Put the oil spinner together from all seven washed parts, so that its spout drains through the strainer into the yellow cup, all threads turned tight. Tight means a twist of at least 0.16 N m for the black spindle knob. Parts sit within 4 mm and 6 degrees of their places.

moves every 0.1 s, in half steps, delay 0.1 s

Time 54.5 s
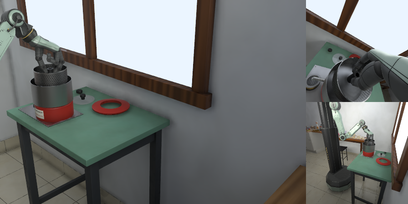C523 R392611602501600501587499549016t520536649i531570650m508572650r487551567e336604521

R500510500
R500510500
R500508500
R500508500
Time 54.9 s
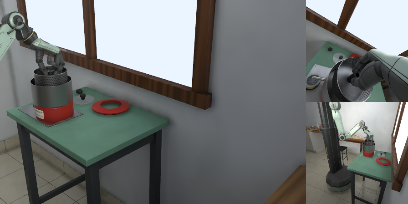C523 R392614602501600501587499548016t520536649i531570650m508572650r487551567e335604520

R500508500
R499508498
R499508498
R500508500
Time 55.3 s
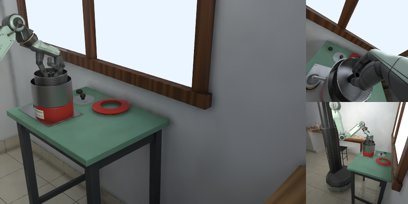C523 R392615602501600501587499549016t520536649i531570650m508572650r487551567e334605518

R500508500
R500506500
hold
hold
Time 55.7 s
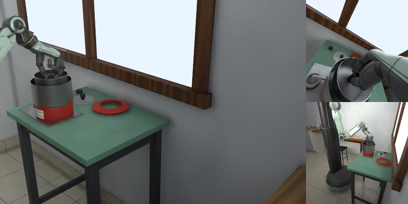C523 R392617602501600501587499549016t520536649i531570650m508572650r487551567e334605517

R500500500
R500512500
R500524500
R500530500
R500530500
